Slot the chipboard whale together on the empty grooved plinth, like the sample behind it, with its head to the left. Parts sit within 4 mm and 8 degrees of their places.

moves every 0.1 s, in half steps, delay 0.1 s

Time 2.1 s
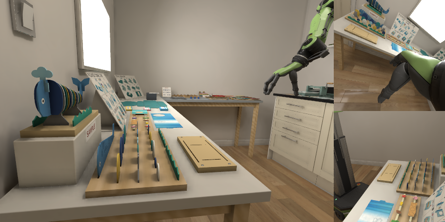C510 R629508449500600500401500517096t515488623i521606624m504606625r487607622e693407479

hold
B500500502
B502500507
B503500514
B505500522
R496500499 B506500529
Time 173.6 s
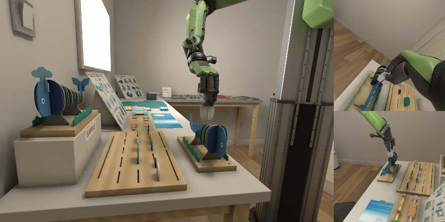C510 R533513387501599485520485403000t516542623i522557625m504556625r490540566e538413461

hold
hold
hold
R500500500502498502500
R502500502
hold
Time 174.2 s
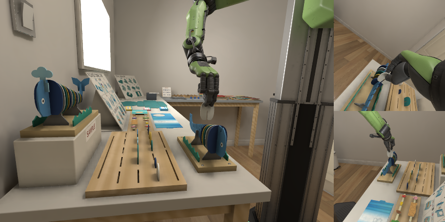C510 R533513387501599485521486403000t516542623i522557625m504556625r490540566e538413461

hold
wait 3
R500504500
R500518500e500516500
R500534500e500534500
R500548498e502546502
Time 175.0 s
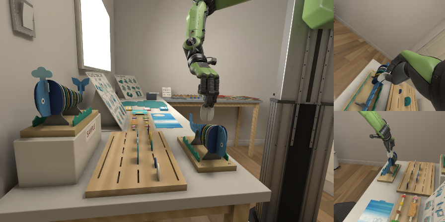C510 R533514388501599486521486403000t516542623i522557625m504556625r490540566e538415461

R500550498e501550504
R500546498e500544500
R500534498e499534496
R500518498e498516498
hold
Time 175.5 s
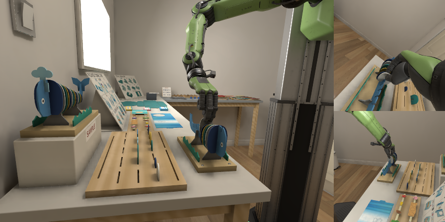C510 R533527388501599485521486403000t516542623i522557625m504556625r490540566e538426461

hold
Rt499495500i500502500m500503500
Rt499496500
Rt500496500i499503500
Rt499495501m500503500
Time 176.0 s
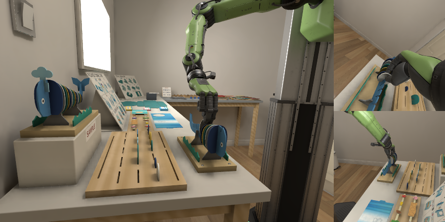C510 R533527388501599486521486403004t515539623i522558625m504558625r490540566e538427461

Rt499497501m500502500
hold
Rt499500500i500499500
hold
hold
hold
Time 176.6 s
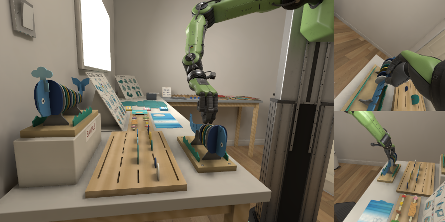C510 R533527388501599486521486403009t514536624i521559625m504561625r490540566e538427461

hold
R489492492500502500500t501497500i503502500m502501500
R474482484500504498500
R454470470500510498500t501497500
R435464463498520498500i500501501
R425472463492536499500
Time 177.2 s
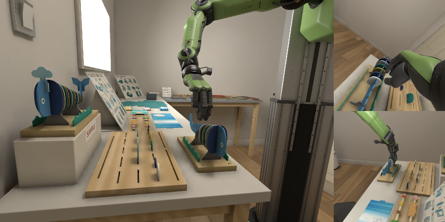C510 R526523383501599486515486402014t515533624i524561625m506562625r490540566e537424458

R423488473488550502500
R434506485487558506500
R444520493487560506500
R453530492487560506500
R455534490489560506500
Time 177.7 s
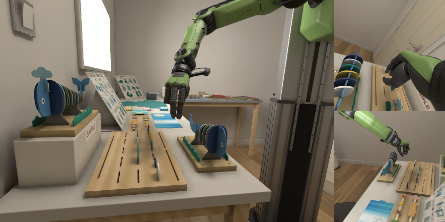C510 R508522378490597477470475408014t515532624i523561626m506562625r490540566e540433462

R456534487493560505500
R452534482495560503500
R451532476496560501500
R450528469498560498500
R449522465503562492500
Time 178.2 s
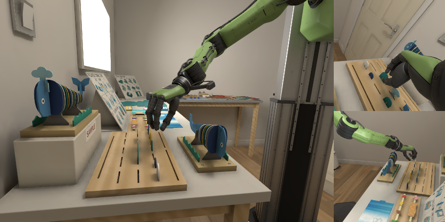C510 R495531374476595481427470439014t515532624i523561626m506562625r490540566e552458460

R449514465504560490500
R454504470504550488500
R461498479504540488500
R473494489504530490500
R485494495503520494500
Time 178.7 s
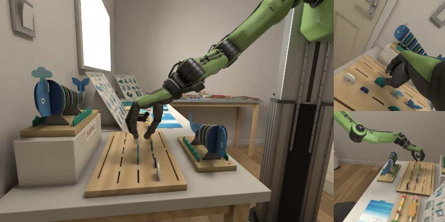C510 R484534366481598495405480477014t515532624i523561626m506562625r490540566e557471435

R492494499503510496500
hold
R498498500
hold
hold
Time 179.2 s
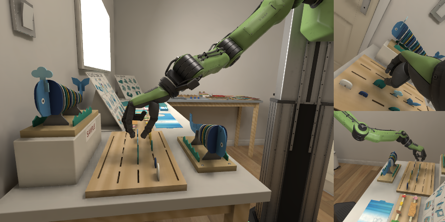C510 R482533366483599497403483484014t515532624i523561626m506562625r490540566e557470429

hold
R502504500e500506502
R502518500e500520502
R500534500e500534500
R500544500e500542498
R500542498e500542500
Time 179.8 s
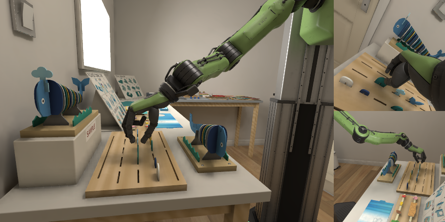C510 R482538366483599497403483483014t515532624i523561626m506562625r490540566e557474429

R500530498e500534502
R500512500e500518502
hold
hold
hold
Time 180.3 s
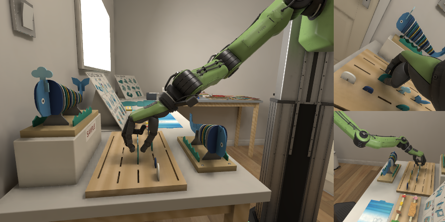C510 R482543366483598497403483483014t515532624i523561626m506562625r490540566e557481430

hold
Rt500502501i499498500m499497500
Rt500504500i498497499
Rt500505500i498496499
Rt501507499i499496499m499497500
Rt501507499m499497500
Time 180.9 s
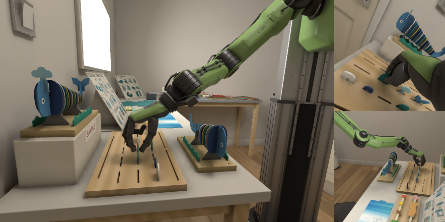C510 R482544366483598497403483483007t515536624i521558625m505559625r490540566e557481430

Ri500497499m499496499
Rt501505499i500497499m499496499
Rt501507498m500496498
Rt501509497i499498500m500495498
Rt500510497
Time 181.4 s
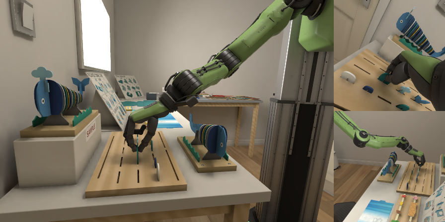C510 R482544366483598497403483483000t516541624i522556624m504555625r490540566e557481430

Rt500511496i499497499m500495497
Ri500495499
Ri500495498
R500492500e500492500
R500478500e500478500
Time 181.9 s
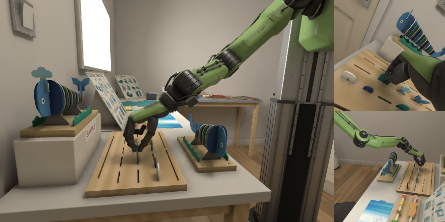C510 R482544366483598497403483483000t515542624i521556625m503556625r490540566e557481430

R500460500e500464502
R500448502e497456504
R500444502t499502499m501497500e497452506
R502446502t499503498e497454504
R500450500t500505498i500495498e500454502
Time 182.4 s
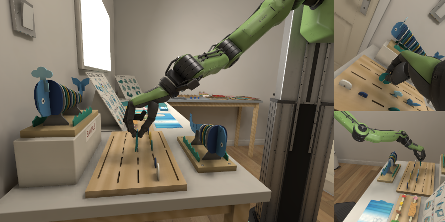C510 R482533366482598497403482484000t515541624i521556625m504555624r490540566e557471430

R500452500t500508496i500495498m501496498e500456500
R500456500t501511496m500495497e500456500
R500456500e500456500
R500464500e503458496
R500476500e503468496
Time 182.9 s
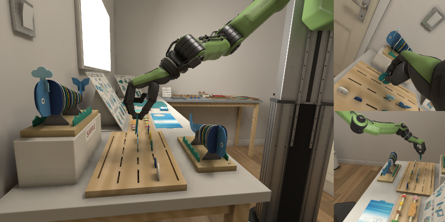C510 R482521366482598497403482484000t515541623i521555624m504553624r490540566e557459430

hold
hold
hold
hold
R515506507499486504500
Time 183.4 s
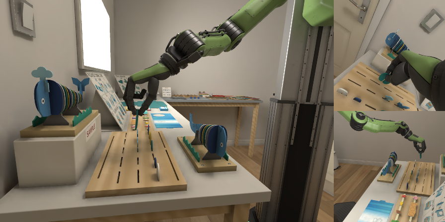C510 R482518366483599497403483483000t516541623i521555624m504553624r490540566e557455429

R532512515500470510500
R550512529500456512500
R561508536498446512500
R566504539498442510500
R568498540501440506500
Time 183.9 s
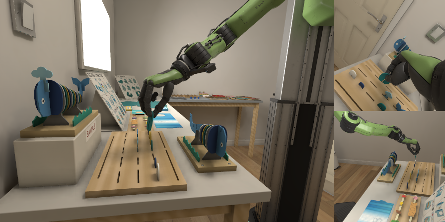C510 R492520372476597490417474451000t516541623i521555624m504553624r490540566e557453447

R569492538502440502500
R567488536504438499500
R565484533507438497500
R564482531509440495500
R560480528511440494500
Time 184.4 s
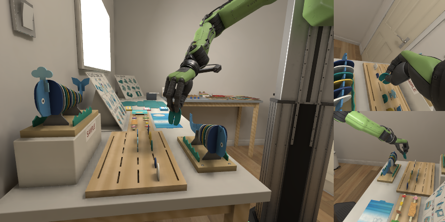C510 R510517381483597481456476414000t516541623i521555624m504553624r490540566e550436466

R559480526511440494500
R559480524512440492500
R557482524513442492500
R549484522511448494500
R539488519509458493500
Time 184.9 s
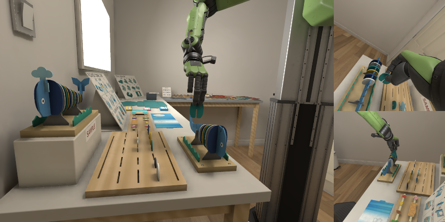C510 R526513388498599487506487401000t516541623i521555624m504553624r490540566e540415463

R528492513507472495500
R517494507505482497500
R510496504502490498500
R504498503502494498500
hold
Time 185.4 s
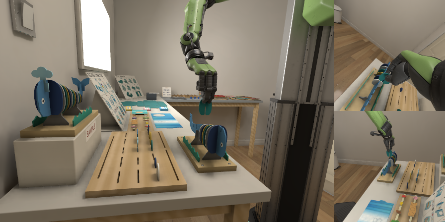C510 R532511391503600492525491404000t516541623i521555624m504553624r490540566e537407458

hold
hold
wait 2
R500504500
R500516500e500518502
R500534500e502534502
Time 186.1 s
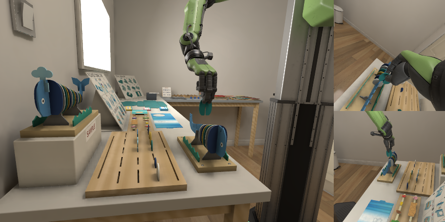C510 R532512391504600492526491404000t516541623i521555624m504553624r490540566e536407457

R500548498e501546504
R500554498e503550507
R500554498e503550507
R500548498500498500500e500546500
R501534496e497534495
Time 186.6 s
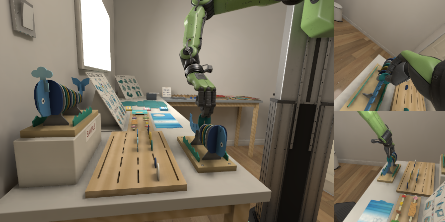C510 R533524392503600492525491404000t516541623i521555624m504553624r490540566e537419458

hold
hold
hold
hold
R500500502
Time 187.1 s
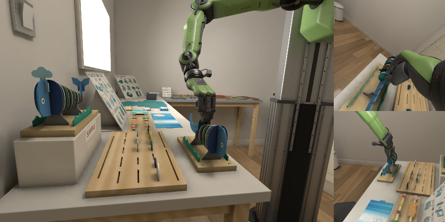C510 R533527391503600492526491404000t516541623i521555624m504553624r490540566e536423457

hold
Rt499496500i500502500m500503500
Rt499497500i499502500
Rt499497499i499502500m501503500
Ri500502500m500503500
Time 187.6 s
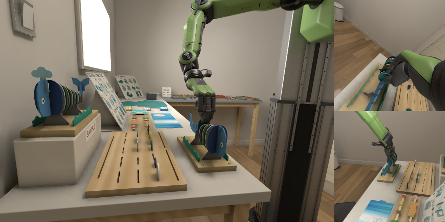C510 R532527391503600492526491404003t515538623i521556624m504556624r490540566e536423457

Rt499499500i501503500m500503500
Rt499499501i501502501m499504501
hold
Rt500499501i500499500
Ri499500500
hold
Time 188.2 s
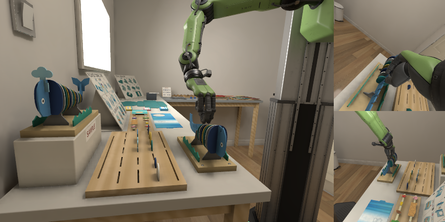C510 R532527391503600492526491404009t514536624i521559625m504561625r490540566e536423457

hold
R487494496500502498500t501497500i503502500m502500500
R471486491499506496500
R448478483495516493500m502500500
R431474478493528491500
R431482476489542492500
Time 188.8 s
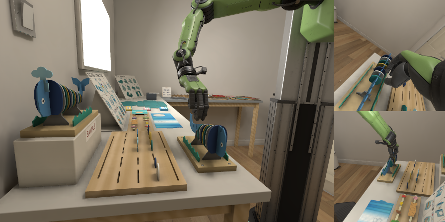C510 R526525389506599490521489403013t515533624i524561625m506561625r490540566e536423456

R441498474487552496500
R455514476486558498500
R465522476486558500500
R472526473486558500500
R474528471488558500500
